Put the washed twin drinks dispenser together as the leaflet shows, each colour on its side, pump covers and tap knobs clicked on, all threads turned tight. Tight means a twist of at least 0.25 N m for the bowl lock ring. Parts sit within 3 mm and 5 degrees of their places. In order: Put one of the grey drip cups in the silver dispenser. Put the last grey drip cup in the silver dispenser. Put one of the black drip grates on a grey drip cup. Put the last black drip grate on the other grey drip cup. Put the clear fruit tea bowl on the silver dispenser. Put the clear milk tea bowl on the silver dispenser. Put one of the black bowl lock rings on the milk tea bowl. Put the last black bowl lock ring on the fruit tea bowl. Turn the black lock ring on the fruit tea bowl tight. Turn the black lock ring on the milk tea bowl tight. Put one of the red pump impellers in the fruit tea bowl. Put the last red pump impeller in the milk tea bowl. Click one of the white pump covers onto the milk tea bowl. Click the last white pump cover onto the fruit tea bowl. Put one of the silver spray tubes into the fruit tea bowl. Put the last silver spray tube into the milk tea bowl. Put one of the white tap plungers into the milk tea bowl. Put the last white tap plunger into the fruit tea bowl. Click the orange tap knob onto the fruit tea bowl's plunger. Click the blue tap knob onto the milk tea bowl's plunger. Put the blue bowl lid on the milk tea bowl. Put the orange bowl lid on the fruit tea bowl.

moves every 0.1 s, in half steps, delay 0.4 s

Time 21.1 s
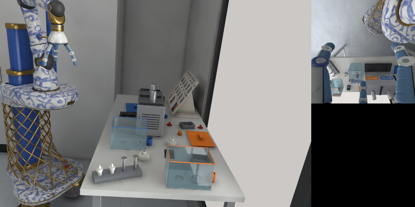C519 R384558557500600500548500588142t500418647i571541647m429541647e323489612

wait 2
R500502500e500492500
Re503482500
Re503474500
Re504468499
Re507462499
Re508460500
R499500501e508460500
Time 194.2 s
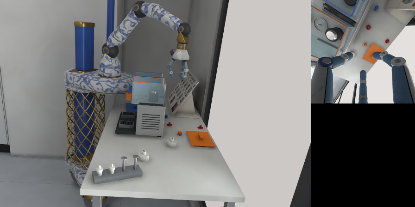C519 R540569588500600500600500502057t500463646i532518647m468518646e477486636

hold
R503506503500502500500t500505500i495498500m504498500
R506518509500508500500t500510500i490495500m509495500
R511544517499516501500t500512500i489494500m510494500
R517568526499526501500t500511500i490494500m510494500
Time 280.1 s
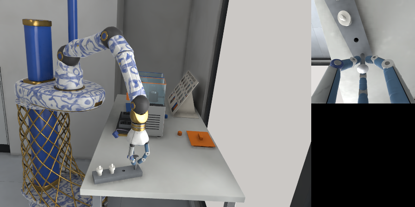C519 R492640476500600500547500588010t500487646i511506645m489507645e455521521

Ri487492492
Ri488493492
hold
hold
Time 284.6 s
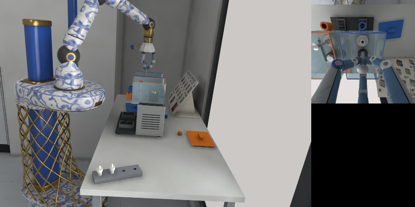C519 R492568623501600500548499588006t500488645i509505645m490505645e425476586

hold
hold
R499504499
R496508499
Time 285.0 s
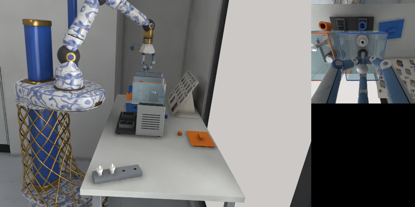C519 R492569622501600501548499588006t500488646i509505645m491505644e425476586

R492516500497500500500
R487524501
R486528500499500501500
R486528500499498501500
R486528500499498501500
R486526500499500501500
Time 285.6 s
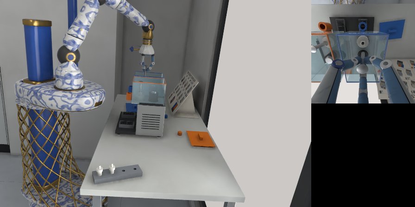C519 R490572622502600499548500588006t500488646i509505645m491505644e425476586

R490520498
R493514498499500501500
R497510500
R500510500
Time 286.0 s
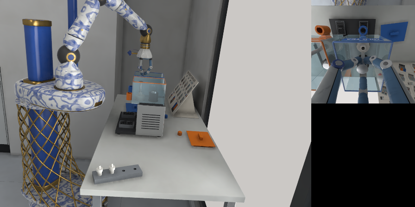C519 R487578622501600498547501588006t500488646i509505645m491505644e426477587

R501508499
R503506500
R500504500
R499504501t500510495i487493492m512493493
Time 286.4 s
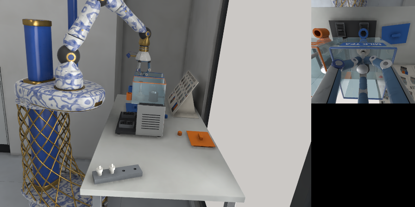C519 R486581622500600498547502588006t500488646i509505645m491505644e427477588

hold
hold
hold
R499502499
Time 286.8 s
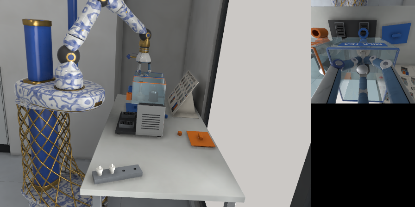C519 R486583622500600498547502588006t500488646i510505645m491506644e427478588

R499506499
R500512500
R500514500
R500512500
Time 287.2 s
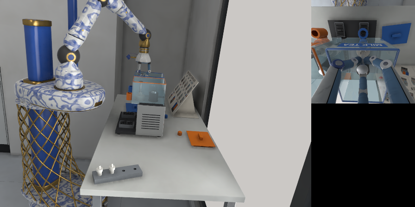C519 R486583622500600498547502588006t500488645i509505645m490505645e427478588

R500508500
hold
hold
Rt500507496i490495494m509495494
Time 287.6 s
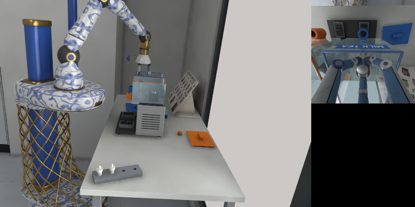C519 R486586622500600498547502588006t500488645i509505645m490505645e429478589

Rt500503499i497498498m503498498
Rt500499500i501500500m499500500
Rt500499500i501500500m499501500
Rt500498500i501501500m499501500
Rt500498500i502501500m498501500
Rt500494500i506504500m495503500
Rt500491500i509505501m492505501
Ri508505501m492505501
Rt500495501m494503501
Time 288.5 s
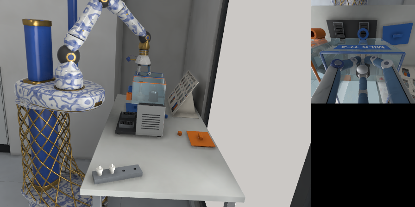C519 R486586622500600498547502588011t500486646i511506645m488507645e429479589

hold
hold
Ri501501500
R500492500
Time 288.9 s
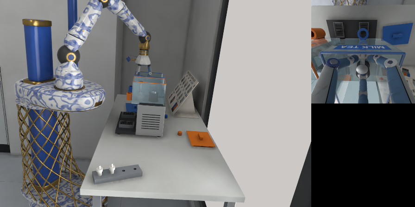C519 R486586622500600498547502588029t500477646i520511646m481511646e429479589

R500484500
R500464500
R500444500
R500436500
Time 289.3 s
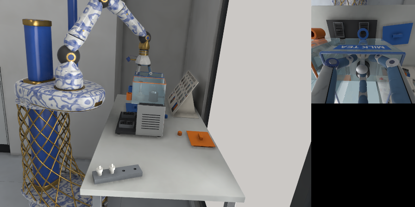C519 R486586622500600498547502588033t500475647i521512646m479512646e428478589

R500438500
R500458500
R500476500
R501490499
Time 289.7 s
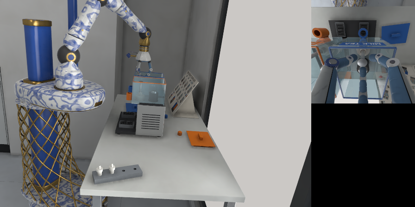C519 R486577622500600498547502588033t500475647i521512646m479512646e424476587

hold
R500500500
hold
hold
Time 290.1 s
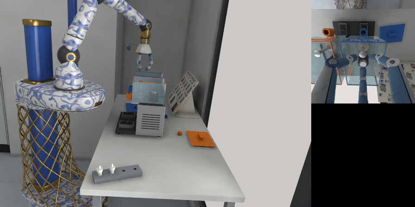C519 R486569622500600498547502588033t500475647i522512646m479512646e422475585

hold
R500498492t500494500i505503501m495503501
R498496480500498500500t500489500i510506501m490506501
R495490455501496501500t500484500i514508500m486508500
R493488429503494500500t500483500i515509500m484509500
R490488404501492499500t500484500i515508500m485509500
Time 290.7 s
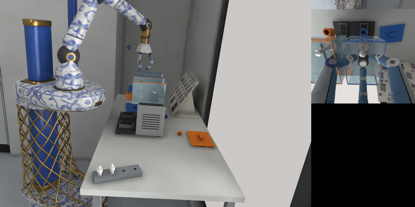C519 R486569622500600498547502588034t500475647i522513646m479512646e422475585

R486490385501492499500
R488496378503492500500
R487502377504490499500
R485504375504490499500
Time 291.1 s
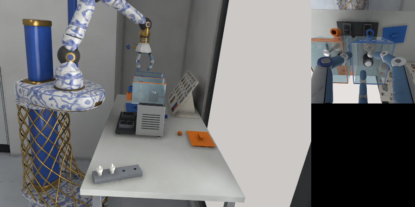C519 R485567610500600499544501590070t500456647i537521647m463521647e417472579

R481508377504492499500
R481516379506492497500
R481526382506494497500
R481536385504496499500
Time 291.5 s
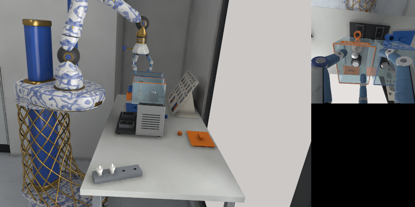C519 R483567584501600502537497593086t500449647i545525647m456526647e409469571

R482548387504496499500
R485556389506498497500
R485560392507500499500e558518471
R485562392507500499500e567526463
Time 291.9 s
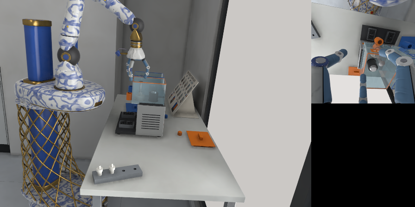C519 R479571558503600508533492594087t500449647i545525647m456526647e408469566

R486564394506500497500e566530450
R486566394506500497500e562536437
R488564395506500497500e556544429
R488564395506500497500e549552422
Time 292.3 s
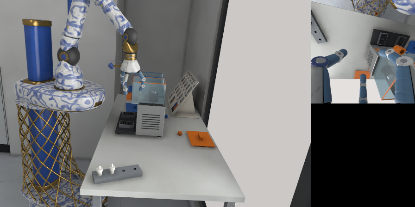C519 R476583534504599514531486594087t500449647i545525647m455526647e421473559

R488564395504500496500e542556417
R488566395503500497500
R488566395503500497500
R489564397503500497500
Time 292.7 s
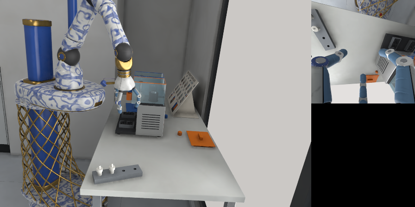C519 R473598511505598520531480593087t500449647i545525647m455526647e434483543

R490562401501500499500
R490556409501500499500
R493548421e505570445
R497538439
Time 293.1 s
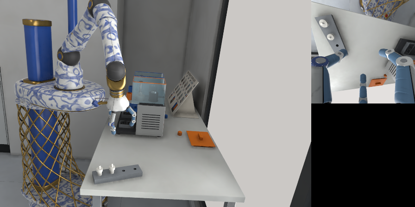C519 R470612487507597524530475592087t500449647i545525647m455526647e440498523

R499526459
R500512477
R500504492
hold
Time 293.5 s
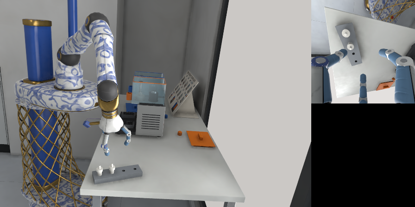C519 R468624469508596526530473591087t500449647i545525647m455526647e441514511

R501500499
hold
hold
hold
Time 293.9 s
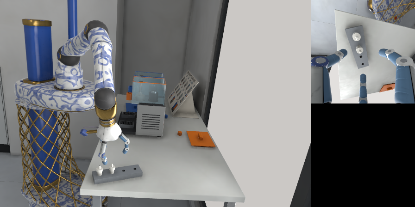C519 R468626464508597525530474592087t500449647i545525647m455526647e440516509

R500510500t500505500i495498500m505497500
R500524500t500511500i490495500m510495500
R501546499500498500500t500512500i490494500m510494500
R501562499t500512500i490494500m510494500
R501560499t500513500i489494500m511494500
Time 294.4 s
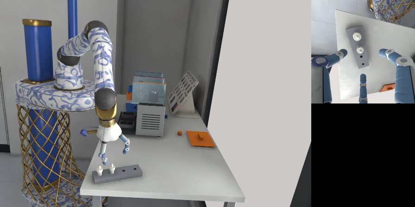C519 R468626464508597525530474592087t500449647i545525647m456526647e441517508

R499550499t500513500i489494500m511494500
R499534499t500513500i488493500m511494500
R500518500t500513499i488493499m511493499
Rt500513499i488493499m511493499
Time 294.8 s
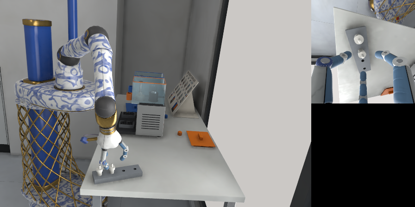C519 R468637464507596525530474592059t500463647i533519647m467519647e441525505

Rt500511500i488493500m511493500
Rt500504500i500500499m500501500
Ri496498498m504499499
Rt500504497i489495494m510495494
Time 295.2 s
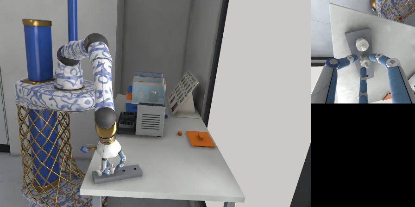C519 R468644463508597525530474592027t500480647i519511647m480511647e442529504

Rt500509495i483491492m517491492
Rt500512493i479490489m520489489
R500500500m520491490
hold
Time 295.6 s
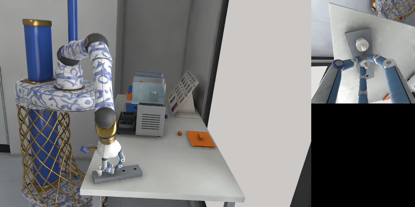C519 R468644463508597525530474592021t500486647i518509648m482510648e442529504

Rt500510495
hold
hold
R500498500
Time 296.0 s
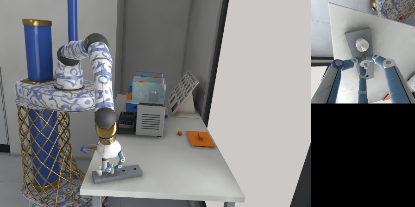C519 R468644463508597525530474592018t500488645i517508647m482508647e442529504

R500494500
R500484500
R500474503
R503460509500504500500e503466517
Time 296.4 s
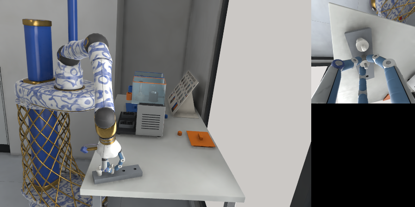C519 R468644463508597525530474592018t500488645i517508647m482508647e442529504

R507444519500508500500e504450527
R513430537500512500500e504434538
R519418551500516500500e502422551
R526414567500522500500i480492490m520492490e500414564
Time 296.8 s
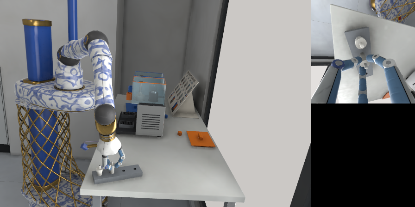C519 R468638464508597524531474592018t500488645i517508647m482508647e442524506

R528416578500528500500e497416572
R531420587503532500500e493420579
R532424591503532500500
R535426594501534501500
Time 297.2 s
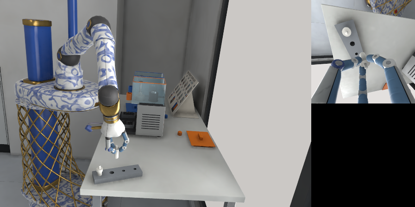C519 R472621475512597523542475587018t500488645i517508647m482508647e442507517

R537428595501536501500
R535430594500536500500
R534430595500536500500
R534432595503536500500
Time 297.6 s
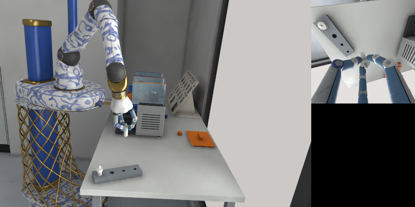C519 R479605494517597519562474574018t500488645i517508647m482509647e439490535

R535432594503538500500
R534432595501538501500
R532432600500538500500i479493490
R531434598501538499500
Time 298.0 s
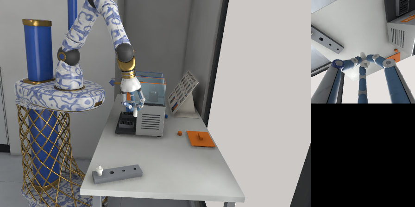C519 R487590515522597514580474555018t500488645i517508647m482509647e430478553

R532434597503540500500
R529436597501540501500
R526438602500540500500
R518448608501540499500m521493490
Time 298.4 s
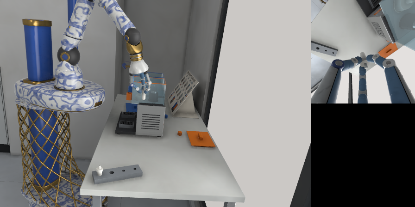C519 R493575537525597507592474530018t500488645i517509647m482509647e418471565

R509458610503542500500
R498472616501540501500
R488484620501538501500
R475492618500536500500
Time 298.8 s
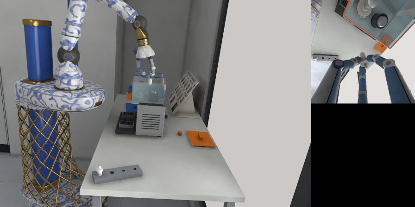C519 R499562558526597499597474501018t500488645i517509647m482509647e409469570

R464496615500532500500
R450498612503528500500
R439496606503524500500
R426496599501518501500
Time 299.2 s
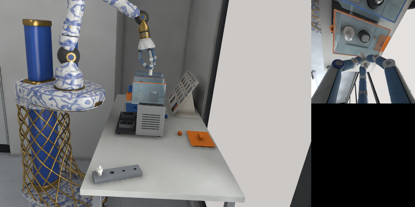C519 R496557584524597492593475474018t500488645i517509647m482509647e406469574

R416502592501512501500
R412514579501500501500
R415528565501486501500
R436552546501472501500
